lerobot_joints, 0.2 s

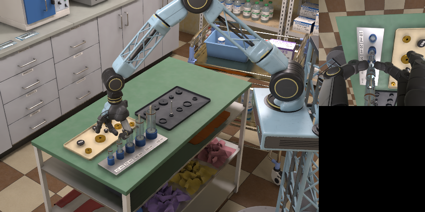R joints 13 46 25 96 -25 45 60, 759 60 138, -3 1 -100, 80 -60 -3, 13, tips 0 -20 159, 30 102 172, 0 16 161, -30 103 172. Torso joints 625. Camera 464 1643 1300, 6 -84 -53, -100 -7 0
{"j1.pos": 12.7, "j2.pos": 46.5, "j3.pos": 24.9, "j4.pos": 95.5, "j5.pos": -24.6, "j6.pos": 45.3, "j7.pos": 60.4, "grip.pos": 8, "thumb_x.pos": 0.0, "thumb_y.pos": -20.2, "thumb_z.pos": 158.5, "index_x.pos": 30.3, "index_y.pos": 102.3, "index_z.pos": 172.2, "middle_x.pos": 0.0, "middle_y.pos": 15.8, "middle_z.pos": 160.6, "ring_x.pos": -30.3, "ring_y.pos": 102.6, "ring_z.pos": 172.3, "t1.pos": 625.2}

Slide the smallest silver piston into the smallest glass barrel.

{"j1.pos": 14.0, "j2.pos": 43.0, "j3.pos": 25.9, "j4.pos": 96.0, "j5.pos": -22.8, "j6.pos": 48.1, "j7.pos": 58.7, "grip.pos": 11, "thumb_x.pos": 0.0, "thumb_y.pos": -21.9, "thumb_z.pos": 158.5, "index_x.pos": 30.3, "index_y.pos": 117.3, "index_z.pos": 162.7, "middle_x.pos": 0.0, "middle_y.pos": 19.0, "middle_z.pos": 160.7, "ring_x.pos": -30.3, "ring_y.pos": 117.8, "ring_z.pos": 161.9, "t1.pos": 625.3}
